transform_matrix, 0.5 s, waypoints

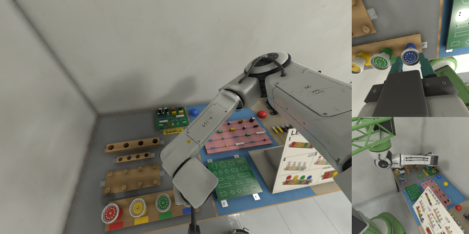R 537 80 92, 0 0 -100, -41 -91 0, 47. Base. Camera 506 152 615, 53 -35 -77, -55 -83 0
matrix: 0.912 -0.411 0.000 0.537 -0.411 -0.912 0.002 0.080 -0.001 -0.002 -1.000 0.092; gripper: 0.047
base: 0.000 0.000 0.000

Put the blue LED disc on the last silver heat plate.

matrix: 0.915 -0.405 -0.001 0.543 -0.405 -0.915 0.000 0.071 -0.001 0.001 -1.000 0.114
